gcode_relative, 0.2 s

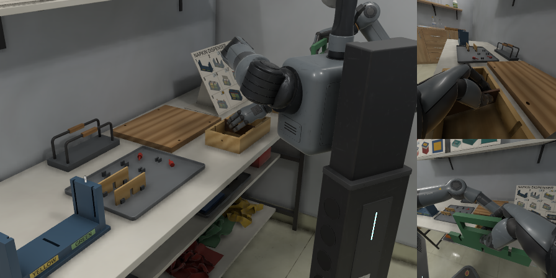R 318 -158 353, -36 56 -75, 84 54 0, 6, tips 17 34 124, 24 57 125, 6 57 125, -13 55 121. L 541 58 56, 59 42 -69, 50 -86 -9, 0, tips 17 -38 124, 24 -55 124, 6 -54 125, -13 -53 121. Base. Camera -870 828 708, 82 -39 -41, -42 -91 1

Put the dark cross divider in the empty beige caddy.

T1 G91 G1 X0.0 Y0.0 Z0.0 A0.0 B0.0 C0.0 S0.0
T2 G91 G1 X0.0 Y0.2 Z-4.9
